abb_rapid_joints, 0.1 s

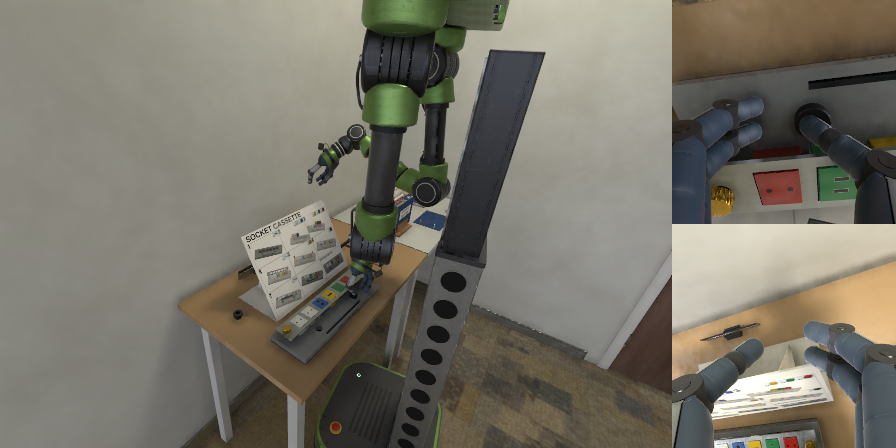R joints 15 -17 133 47 -81 96, 460 -221 1143, 50 0 -87, -35 -92 -20, 32, tips 0 -25 146, 12 24 146, -12 24 147. L joints -79 -6 79 -23 -105 -35, 171 -26 839, 0 -1 -100, 41 91 -1, 29, tips 0 21 143, 12 -25 147, -12 -25 146. Torso joints 834. Base. Camera -80 851 1568, 34 -82 -46, -91 -41 6
T_ROB_R: MoveAbsJ [14.7,-16.9,132.9,46.8,-80.8,96.2], vmax, fine, tool0;
T_ROB_R: g_MoveTo 31.9;
T_ROB_R: Set_thumb [0.0,-25.3,145.8];
T_ROB_R: Set_index [11.5,23.8,146.2];
T_ROB_R: Set_middle [-11.5,23.6,146.8];
T_ROB_L: MoveAbsJ [-78.8,-5.8,78.7,-22.8,-105.4,-34.9], vmax, fine, tool0;
T_ROB_L: g_MoveTo 29.1;
T_ROB_L: Set_thumb [0.0,21.3,143.1];
T_ROB_L: Set_index [11.5,-24.7,146.8];
T_ROB_L: Set_middle [-11.5,-25.1,146.3];
Set_torso [834.4];
Set_base [0.0,0.0,0.0];

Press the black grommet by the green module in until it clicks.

T_ROB_R: MoveAbsJ [14.7,-16.7,133.0,46.8,-81.0,96.4], vmax, fine, tool0;
T_ROB_R: g_MoveTo 31.5;
T_ROB_R: Set_thumb [0.0,-25.2,145.9];
T_ROB_R: Set_index [11.5,23.6,146.2];
T_ROB_R: Set_middle [-11.5,24.1,146.8];
T_ROB_L: MoveAbsJ [-78.5,-6.0,78.1,-22.4,-104.1,-34.9], vmax, fine, tool0;
T_ROB_L: g_MoveTo 37.9;
T_ROB_L: Set_thumb [0.0,30.3,148.1];
T_ROB_L: Set_index [11.5,-25.2,147.0];
T_ROB_L: Set_middle [-11.5,-25.3,146.3];
Set_torso [833.3];
Set_base [0.0,0.2,0.0];
